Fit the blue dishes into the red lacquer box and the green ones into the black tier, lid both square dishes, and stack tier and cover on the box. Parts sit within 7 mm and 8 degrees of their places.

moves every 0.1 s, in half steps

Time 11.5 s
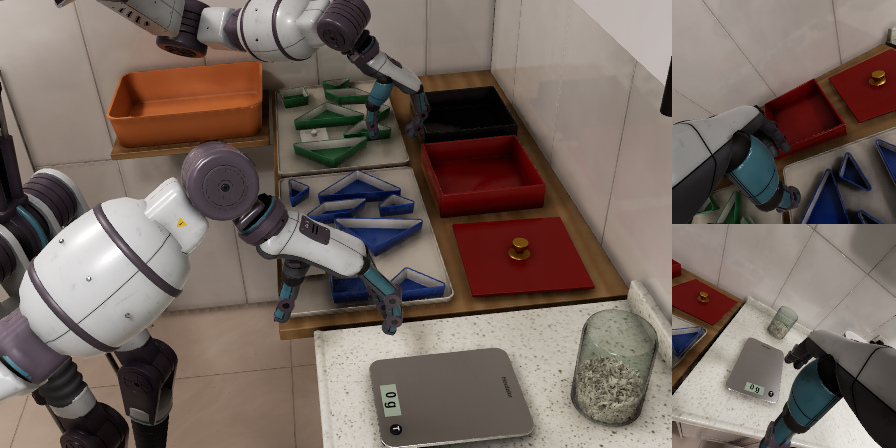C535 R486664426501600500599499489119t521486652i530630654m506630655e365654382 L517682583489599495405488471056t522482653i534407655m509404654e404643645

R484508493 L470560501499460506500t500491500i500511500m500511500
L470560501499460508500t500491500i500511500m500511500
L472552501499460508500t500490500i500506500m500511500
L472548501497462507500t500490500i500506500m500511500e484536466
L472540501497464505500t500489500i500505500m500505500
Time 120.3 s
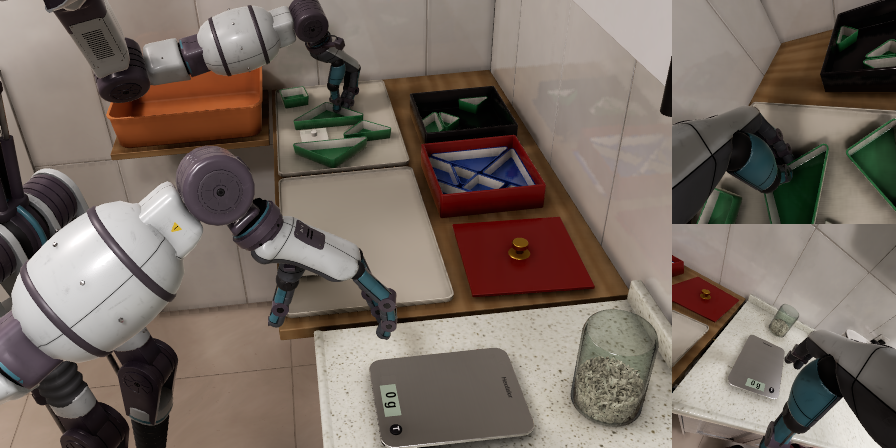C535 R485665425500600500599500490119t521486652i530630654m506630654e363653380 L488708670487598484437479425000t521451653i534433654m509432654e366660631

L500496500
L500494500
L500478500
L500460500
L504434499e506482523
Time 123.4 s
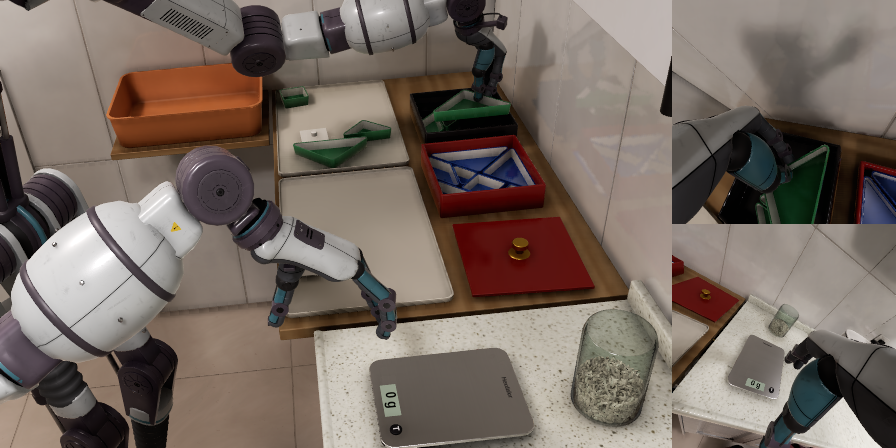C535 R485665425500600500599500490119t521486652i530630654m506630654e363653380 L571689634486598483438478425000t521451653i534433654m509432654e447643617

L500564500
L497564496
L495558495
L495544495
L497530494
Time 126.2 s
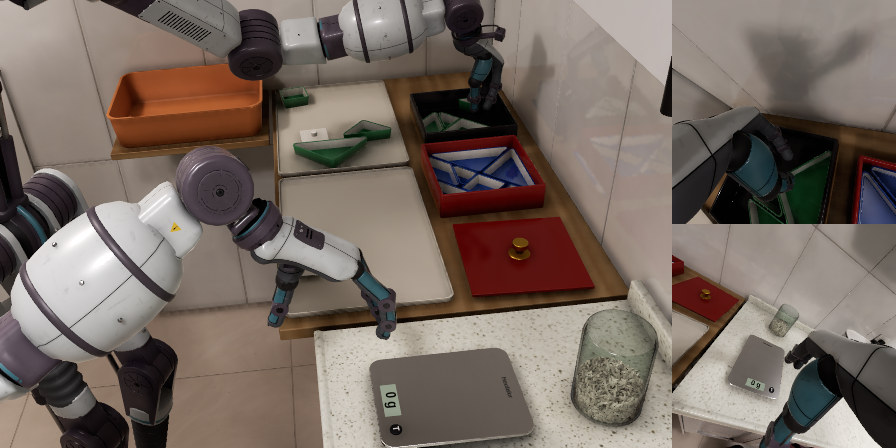C535 R485665425500600500599500490119t521486652i530630654m506630654e363653380 L569693633486598483438478425018t522461653i534423654m509423654e445645617

L473498499500532500500
L457500500502546498500
L449498499501558496500
L441500498501564496500
L440500496499566496500
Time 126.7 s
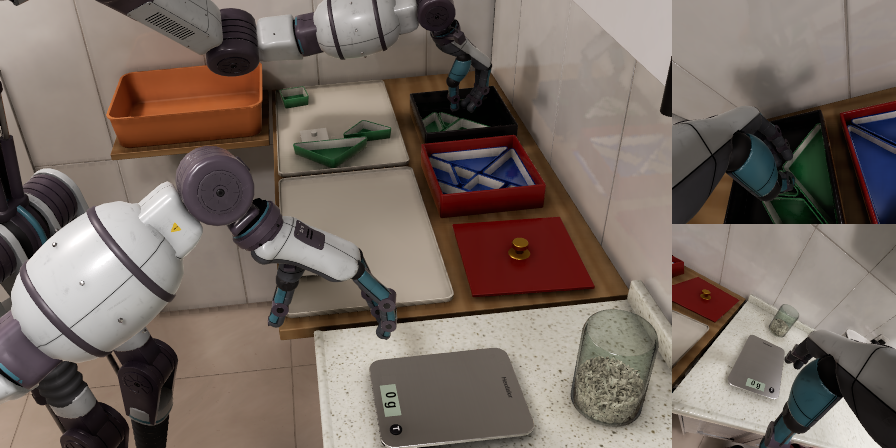C535 R485665425500600500599500490119t521486652i530630654m506630654e363653380 L560693633483598491414481452018t522461653i534423654m509423654e430647629

L440502496499566496500
L440502496497566496500
L439500499497566496500
L439500499497566496500
L439500499497566496500
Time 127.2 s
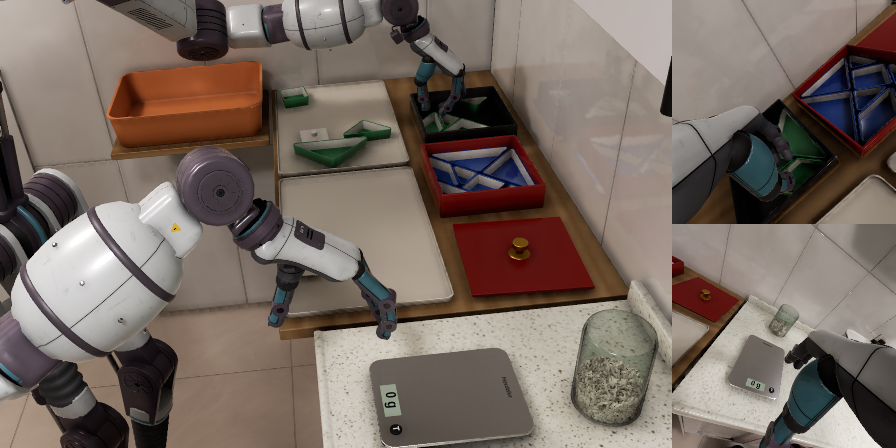C535 R485665425500600500599500490119t521486652i530630654m506630654e363653380 L543693633486599504402485515018t522461653i534423654m509423654e412643642

L439500499496566499500
L441500500496566499500
L441500500496566499500
L439502501494566499500
L439502501494566499500
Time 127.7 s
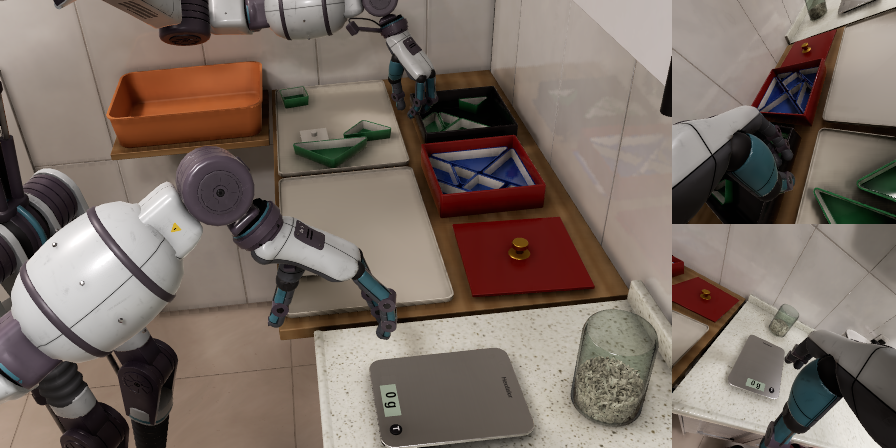C535 R485665425500600500599500490119t521486652i530630654m506630654e363653380 L527693633493599509428489569018t522461653i534423654m509423654e403638650

L439508501494566499500
L441518500494564501500
L445528502494560501500
L453532500496552501500
L466530502496536503500
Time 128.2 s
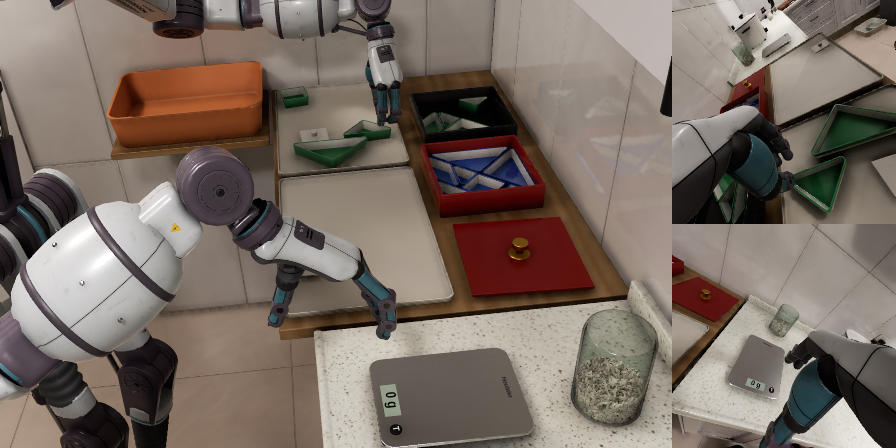C535 R485665425500600500599500490119t521486652i530630654m506630654e363653380 L513698633500600508475493596018t522461653i534423654m509423654e400635653

L480524502498522502500
L492512499498510502500
hold
L500500500
hold
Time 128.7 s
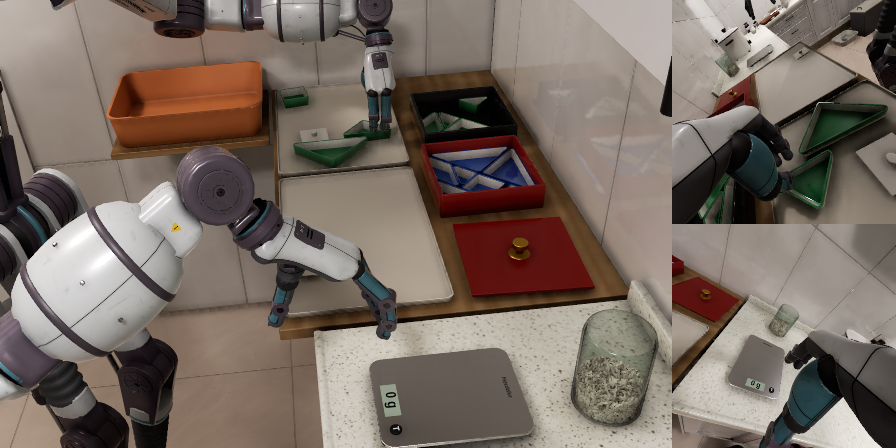C535 R485665425500600500599500490119t521486652i530630654m506630654e363653380 L510701633499600507485493599018t522461653i534423654m509423654e401635653

L500504500t500499500i500501500
L500520502t500496500i500504500m500504500
L501536504
L501536504i500505500
L500524502t500497500i500505500m500504500
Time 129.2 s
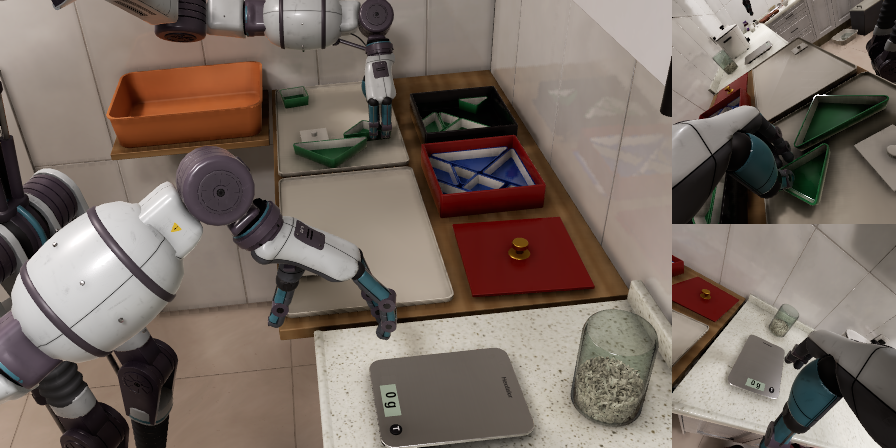C535 R485665425500600500599500490119t521486652i530630654m506630654e363653380 L511707634499600507484493599010t522457653i534428655m509427654e402637651

Li500505500
Lt500497501i500505500m500504501
L500500500t499497501i500505500m500504501
Lt499496500i500504500m500504500
L500500500500502500500t500494500i500501500m500505500
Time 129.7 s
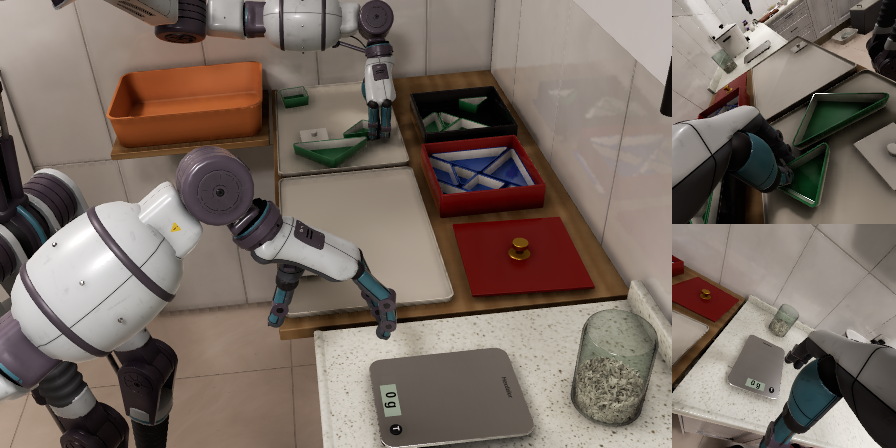C535 R485665425500600500599500490119t521486652i530630654m506630654e363653380 L510708634499600507485493599001t521454654i534433655m509433655e402637651

Lt501493498i499504499m500502499
Lt501487495i498507497m499505497
L500494500t502482493i497510496m499507496
L500478500m499507496
L504458501500498500500t502482493i498510496m499508496
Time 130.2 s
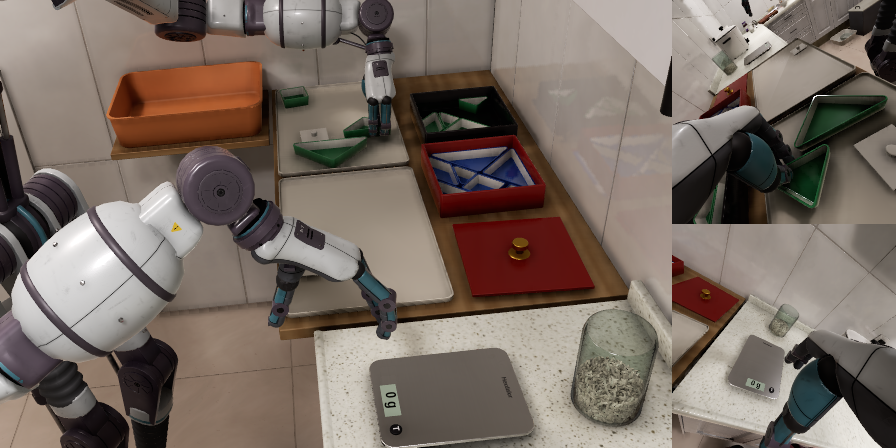C535 R485665425500600500599500490119t521486652i530630654m506630654e363653380 L510706634499600507485493599000t521452653i533434655m509433654e402637651

L516436509500492500500t502482494
L534422520500482500500
L562428538500468500500
L587450553500456500500
L610474568500446500500
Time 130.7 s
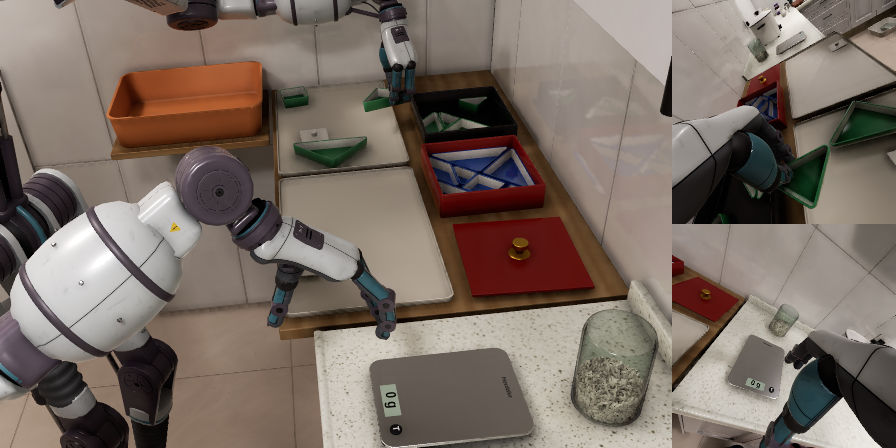C535 R485665425500600500599500490119t521486652i530630654m506630654e363653380 L525689643498600506460494591000t521452653i534435655m508434654e408631653

L619490572502442500500
L612500569502444500500
L596498560502450498500
L569500543504464497500
L541500525504478497500
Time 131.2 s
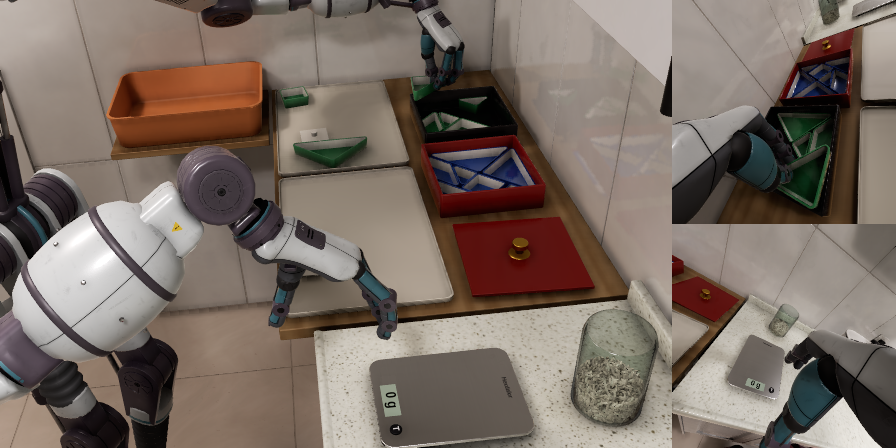C535 R485665425500600500599500490119t521486652i530630654m506630654e363653380 L549688656494600503427493568000t521452653i534435655m508434654e428627647

L518500511
L507500503
L500502500502500498500
L500502500
L500504500502498500500
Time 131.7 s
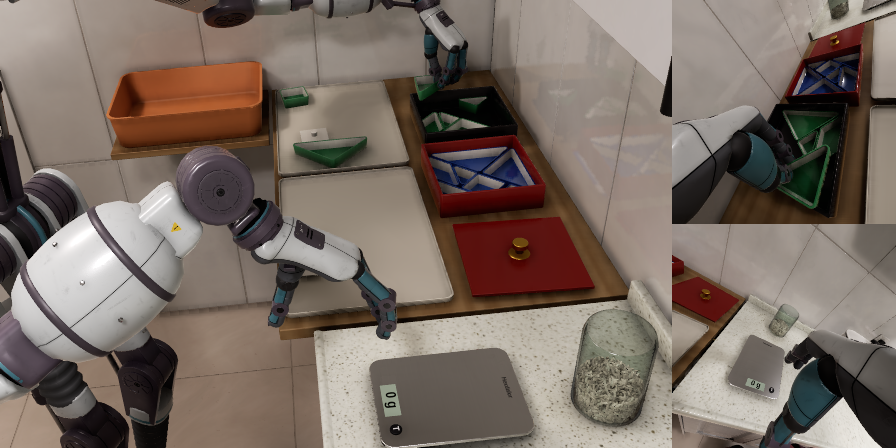C535 R485665425500600500599500490119t521486652i530630654m506630654e363653380 L551688658495600504424494565000t521452653i534435655m508434654e429627646

L502514500504494499500
L502528498506492501500
L501544496506492501500
L502552498
L500556500
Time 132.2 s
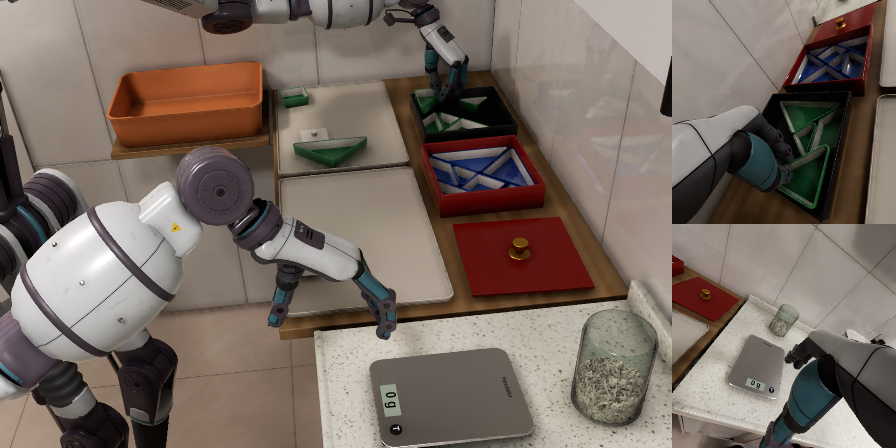C535 R485665425500600500599500490119t521486652i530630654m506630654e363653380 L552697658495600508421491560000t521452653i534435655m508434654e429630644

L498552502
L498540502
L498526502
L498512500
L498506500
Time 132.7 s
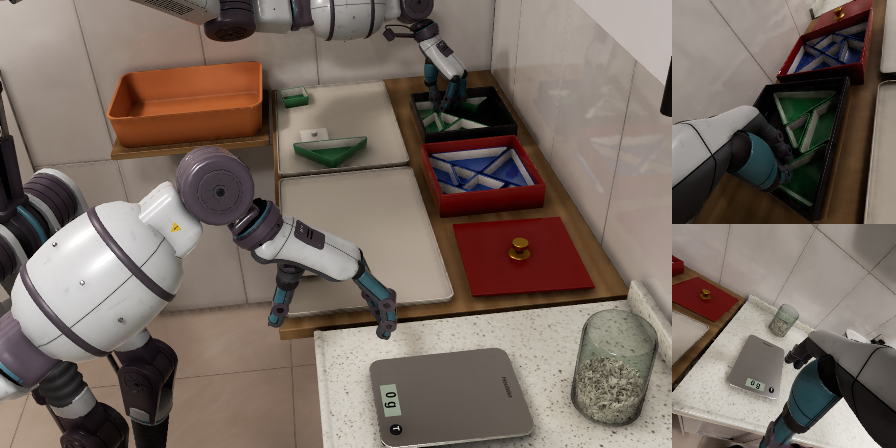C535 R485665425500600500599500490119t521486652i530630654m506630654e363653380 L551706658495600508421491560000t521452653i534435655m508433654e430633641

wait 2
Lt502491497i498505498m500504498
L500502500t499500500i500501500m500501500
Lt500501500i500499500m500499500
hold
Lt500501500i500499500m500499500
Li500499500m500499500
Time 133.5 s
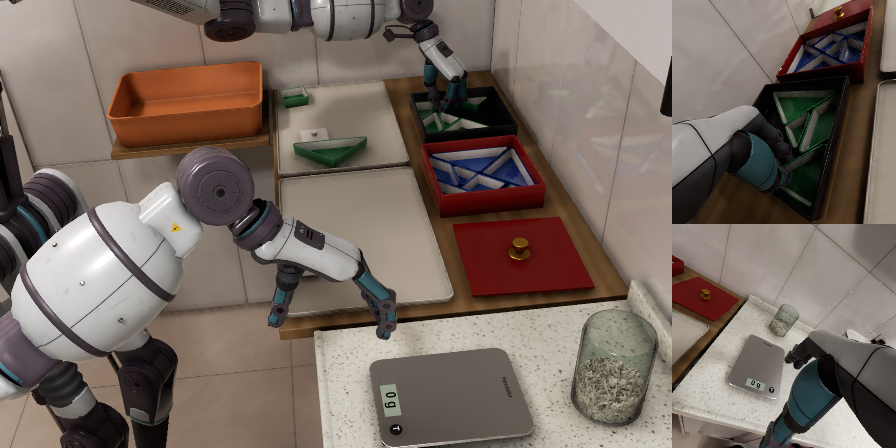C535 R485665425500600500599500490119t521486652i530630654m506630654e363653380 L551707658495600508421491560002t521454654i534433655m509431655e430633641

Lt500505500i500494500m500495500
Lt501508499i500491499m500490499
Lt501506500i500491500m500493500
hold
hold
hold
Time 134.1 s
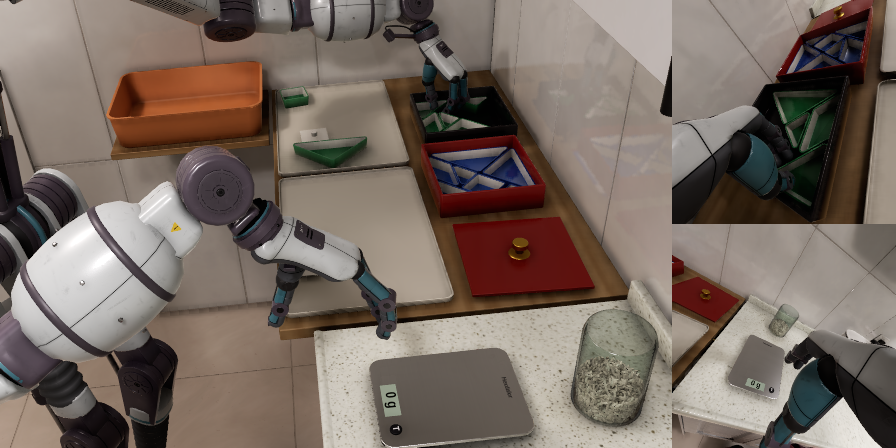C535 R485665425500600500599500490119t521486652i530630654m506630654e363653380 L551707658495600508421491560018t522461653i534423655m509423655e430633641

L502490500i499500500
L506472497
L506452497
L502442498
L498448500
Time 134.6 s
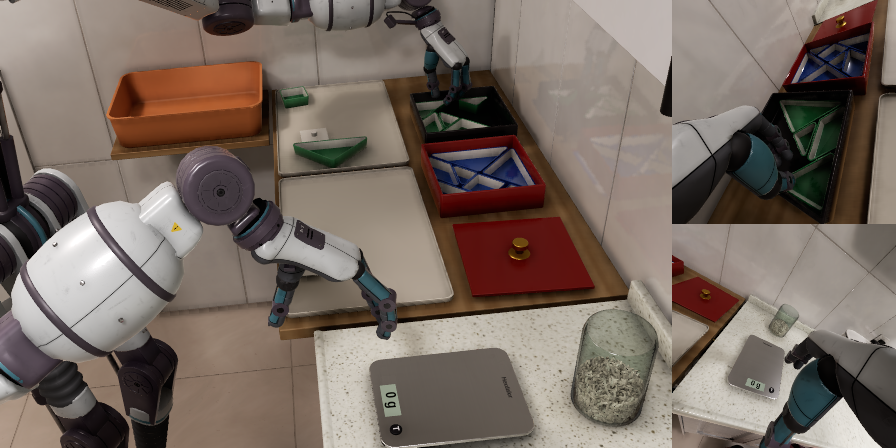C535 R485665425500600500599500490119t521486652i530630654m506630654e363653380 L552696657495600508421491560018t522461654i533423655m509423655e429631644

L494468501
L485490495498492500500
L469498483496482499500
L448502469495472495500e408544510
L431502455494462491500e381570495
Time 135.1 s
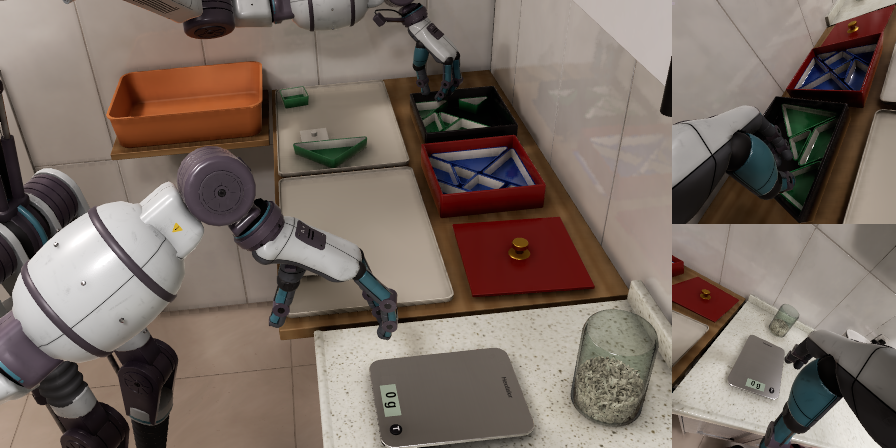C535 R485665425500600500599500490119t521486652i530630654m506630654e363653380 L546694654495600505414493551018t522461654i533423655m509423655e417634648

L417502448494456489500e365576486
L406502440496448487500e355580471
L398502431496440487500e346586448
L394502428497438484500e351586427
L394502428499440484500e356558436
